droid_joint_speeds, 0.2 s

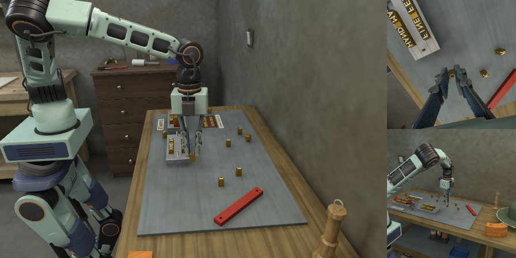R joints 69 48 69 98 -48 69 -68, 491 -206 96, 1 -1 -100, 99 -17 1, 15. Torso joints 416. Base. Camera 460 -929 517, 5 90 -44, 100 -7 -3

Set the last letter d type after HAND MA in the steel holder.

[0.02, -0.31, 0.26, 0.66, 0.13, -0.24, 0.30, 0.93, 0.001, 0.000, 0.000, 0.00]
